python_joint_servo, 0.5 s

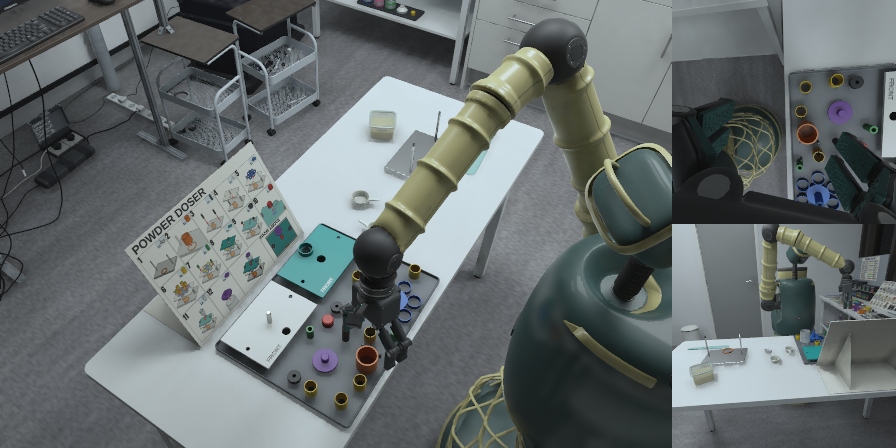R joints 151 -2 66 108 -20 -53 2, 414 291 201, -11 17 -98, 94 -31 -16, 112. Torso joints 385. Base. Camera 160 798 1185, 37 -55 -75, -84 -55 -1
arm.servo_j([2.634, -0.028, 1.156, 1.885, -0.341, -0.931, 0.038])
arm.gripper.move(0.112)
torso.move(0.385)
base.move(0.000, 0.000, 0.000)

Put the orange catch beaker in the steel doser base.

arm.servo_j([2.659, -0.036, 1.114, 1.874, -0.464, -1.051, 0.066])
